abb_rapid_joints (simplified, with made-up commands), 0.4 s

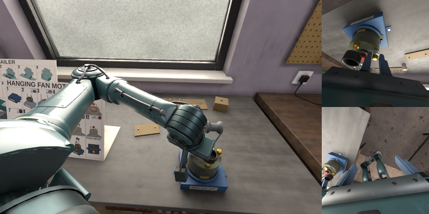R joints 108 65 -83 122 -71 105 -98, 351 -261 284, 1 0 -100, -37 -93 0, 110. L joints 83 41 -89 136 57 -93 94, 383 116 144, 44 0 -90, -1 100 0, 21. Torso joints 434. Base. Camera 101 48 525, 66 44 -61, 55 -83 0
T_ROB_R: MoveAbsJ [107.6,65.1,-82.7,122.3,-71.1,105.2,-97.8], v10, fine, tool0;
T_ROB_R: g_MoveTo 110.0;
T_ROB_L: MoveAbsJ [82.8,40.8,-89.3,135.5,57.2,-93.0,94.0], v10, fine, tool0;
T_ROB_L: g_MoveTo 21.3;
Set_torso [434.0];
Set_base [0.0,0.0,0.0];

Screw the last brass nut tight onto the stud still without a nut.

T_ROB_L: MoveAbsJ [83.2,48.8,-89.4,136.7,59.6,-80.7,69.0], v80, fine, tool0;
T_ROB_L: g_MoveTo 0.3;
Set_base [0.0,-0.1,0.0];
